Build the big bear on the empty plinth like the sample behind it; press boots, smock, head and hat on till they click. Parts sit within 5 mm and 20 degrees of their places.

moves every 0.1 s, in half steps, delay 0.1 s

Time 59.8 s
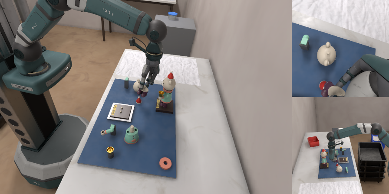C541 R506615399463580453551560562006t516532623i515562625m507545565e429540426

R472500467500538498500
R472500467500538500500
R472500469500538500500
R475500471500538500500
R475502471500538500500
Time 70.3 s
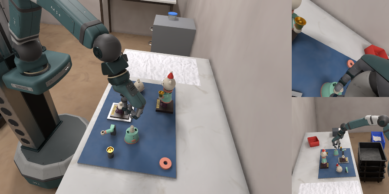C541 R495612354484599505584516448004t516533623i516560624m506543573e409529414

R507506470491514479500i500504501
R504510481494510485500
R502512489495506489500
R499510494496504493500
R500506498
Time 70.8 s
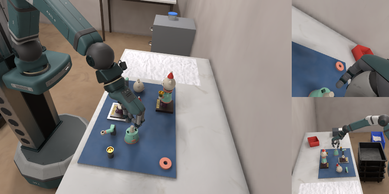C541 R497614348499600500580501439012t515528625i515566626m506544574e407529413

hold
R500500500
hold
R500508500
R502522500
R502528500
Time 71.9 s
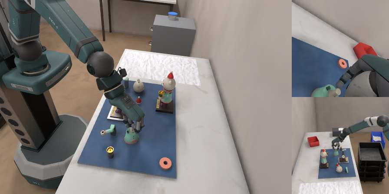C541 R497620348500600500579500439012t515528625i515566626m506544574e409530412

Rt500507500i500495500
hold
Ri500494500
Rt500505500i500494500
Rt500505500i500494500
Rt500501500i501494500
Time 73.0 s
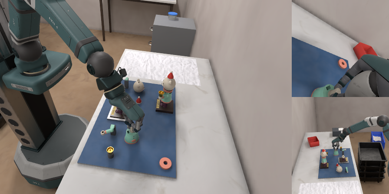C541 R497620348500600500579500439000t515535624i516557626m506544572e409530412

R497482505500500500500m500500497
R495464513500498500500m500500497
R487452534500496500500
R480448554500494500500t501511497m500500497
R471446572500492500500
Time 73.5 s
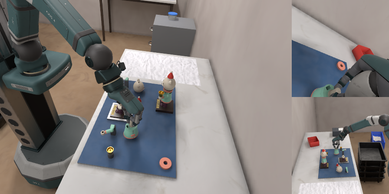C541 R496614351500600500580500440000t515536624i516557626m507544568e405527415

R469450579500490502500
R467458579500490502500m500500497
R470468577500490502500
R474480567502492502500
R480492556502492502500m500501499
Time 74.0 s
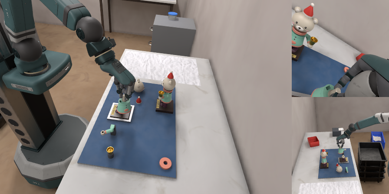C541 R488602371500600499585500447000t515536624i516557626m507544564e392519428

R489504540
R493510524500496500500
R496510511
hold
hold
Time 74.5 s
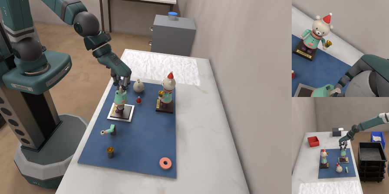C541 R485603380499600500587500451000t515536624i516557626m507545563e387518432

hold
R500502502
R500504502500500498500
R500506500
R500506500
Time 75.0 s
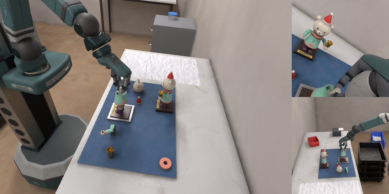C541 R485604380500600500587500451000t515536624i516557626m507545563e387518432

R500510500
R500514500
R498516500
R498516500
R500510500
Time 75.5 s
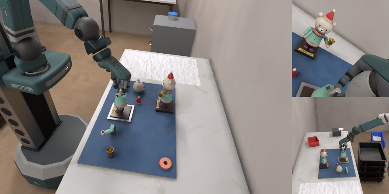C541 R484607380500600500587500451000t515536624i516557626m507545563e387518431

hold
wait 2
Rt501506498i501495498
Rt500501500i500499500
Rt500498500i500502500
Rt500496500i499504500
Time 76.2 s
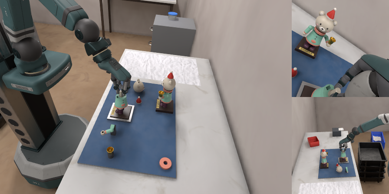C541 R485608380500600500587500451002t515535625i516559626m507545563e388518431

Rt500490499i499510499m500500502
Rt500490500m500501504
Rt500494500m500500505
R500500500498498500500i500502500m500499507
R500500500498496502500t500490500i500510500m500498505
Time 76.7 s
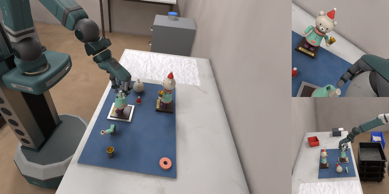C541 R485608380500600499587500451017t515525624i515569625m507545568e388518431

R502500500500494510500t500483500i500516500m500499504
R504502499502490518500m499500503
R506504499503486524500
R506504501504482528500i500503500m500500502
R508506500505480530500
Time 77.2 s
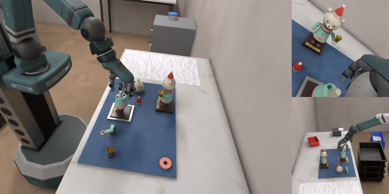C541 R485608380486599500590513459040t515509624i515584625m506544574e392519429

R508508500507480529500
R506510501507480529500
R506510501509478529500
R506512499509478529500
R506516499508478527500
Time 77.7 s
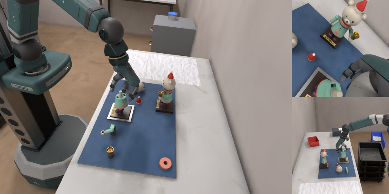C541 R486610380460592501590539479041t515508624i515585625m506544574e404524423

R506516501510480524500
R506514501509482521500
R504514501508484517500
R502512502507488515500
R502508502505492511500
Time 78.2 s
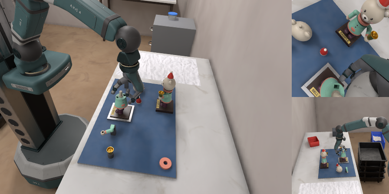C541 R486614380443582500582557497041t515508624i515585625m506544574e415531418

R502506500503494505500
hold
hold
Rt500506500i500493500
Rt500512500i500487500
Rt500512500i500488500
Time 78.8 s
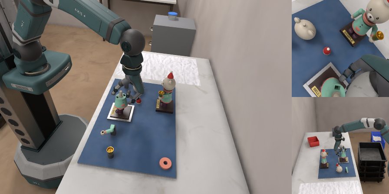C541 R486615380440580499580560501040t515509624i515584625m506544574e418534416

Rt500510500i500493500
Rt500498500i500498500
Rt501500499i501495499m500500497
R500502500500500502500
Rt501504499i501493499m500500497
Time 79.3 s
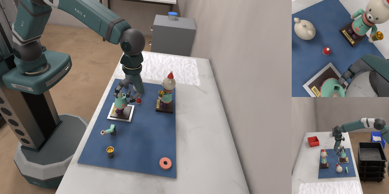C541 R487614380440580499580560501028t515517624i515576625m506544574e418534416

R498500500t500504500m500500497
Rm500500497
Rm500500497
R498500498500502500500m500500497
R498500498500510500500
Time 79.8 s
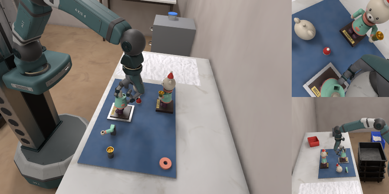C541 R487614380440580499580560501026t515518624i515575625m507544569e418534416

R497500497500520500500
R499502496500530502500
R497502495500534502500i500494500
R497502495500538500500
R495502495500540500500t501503500
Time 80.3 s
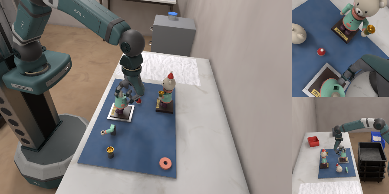C541 R487614380441580511579560486025t515519624i515574625m507544567e418534415

R495502495500540502500
R495502495500540502500i501494499
R493502495500540502500
R493502495500540502500
R493502497500540502500
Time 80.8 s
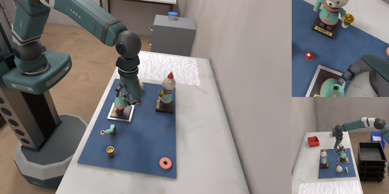C541 R486614379449580531569560459025t515519624i515574625m507544567e417534414

R493502497500540500500
R493502497500540500500
R491502498500540502500
R491502498500540502500
R492502500500540502500
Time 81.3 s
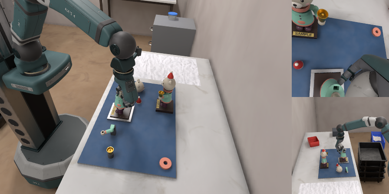C541 R486614378463580547550560437025t515519624i515574625m507544567e414532414

R494502499500540502500
R494502499500540502500
R492502500500540502500
R492502502500540502500
R492502502500540502500
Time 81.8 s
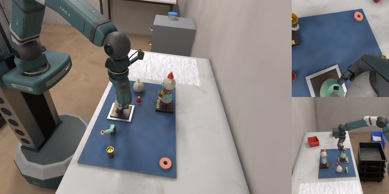C541 R485614378482580557525560424025t515519624i515574625m507544567e412531415

R492502502500540500500
R493502504500540500500
R495502503500540502500
R495502503500540502500
R493502504500540502500
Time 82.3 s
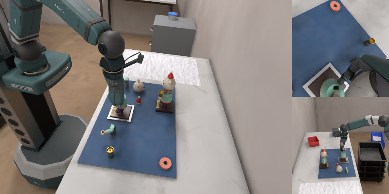C541 R484614378503580560497560420025t515519624i515574625m507544567e409528416

R493502506500540500500
R495502505500538500500
R495502505500538502500
R495502505500538502500
R497502505500534502500
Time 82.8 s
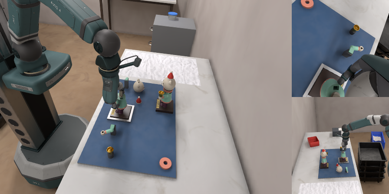C541 R483614378523580555470560426025t515519624i515574625m507544567e406527418

R497502505500528500500
R499502504500522500500
R499502506500518500500
R501502504
hold
